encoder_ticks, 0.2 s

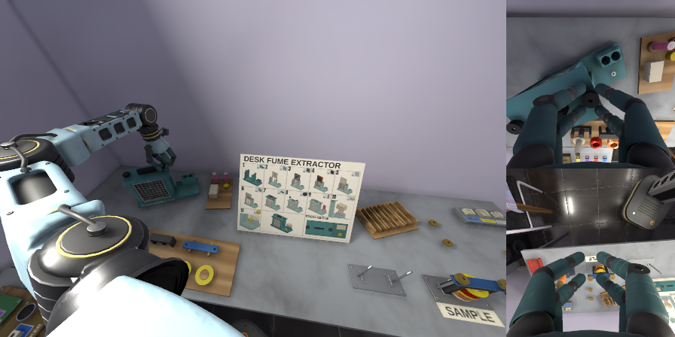R joints -11 124 4 85 -56 85 64, 432 -496 323, 0 0 -100, -41 91 0, 15, tips 19 -16 131, 19 16 131, -19 16 131, -19 -15 131. L joints 65 98 -72 75 95 -84 95, 333 653 169, 0 0 -100, 46 -89 0, 12, tips 18 14 131, 19 -14 131, -19 -14 131, -19 14 131. Torso joints 740. Base. Head 36 42. Camera 120 50 627, 60 44 -67, 59 -81 0
1920,3462,2091,3012,1414,3014,2773,15,19,-16,131,19,16,131,-19,16,131,-19,-15,131,2788,3162,1224,2904,3131,1093,3129,12,18,14,131,19,-14,131,-19,-14,131,-19,14,131,740,0,0,2048,2456,2525

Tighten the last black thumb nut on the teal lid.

1920,3462,2091,3012,1414,3014,2773,15,19,-15,131,19,16,131,-19,16,131,-19,-16,131,2773,3162,1235,2902,3134,1095,3571,10,18,11,131,19,-12,131,-19,-12,131,-19,12,131,740,0,0,2048,2456,2525
